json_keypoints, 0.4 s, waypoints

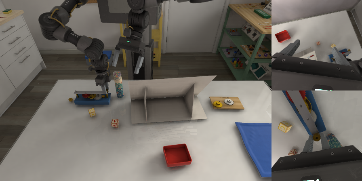R 417 -70 89, 0 0 -100, -100 -2 0, 25. L 530 116 349, 56 -18 -81, -30 -95 0, 110. Base. Camera 1126 356 758, -72 -24 -65, -27 96 -5
{"right": {"points": [417.3, -70.6, 208.8, 439.9, -70.1, 88.8, 394.9, -70.8, 88.8]}, "left": {"points": [462.9, 137.4, 445.9, 510.3, 54.5, 348.5, 549.6, 178.4, 348.8]}, "base": [0.0, 0.0, 0.000]}

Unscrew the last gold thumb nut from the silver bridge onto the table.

{"right": {"points": [417.8, -70.6, 209.6, 430.9, -55.5, 89.6, 404.1, -85.3, 89.6]}, "left": {"points": [463.1, 137.5, 445.9, 510.5, 54.5, 348.4, 549.8, 178.4, 348.7]}, "base": [0.1, 0.0, 0.000]}
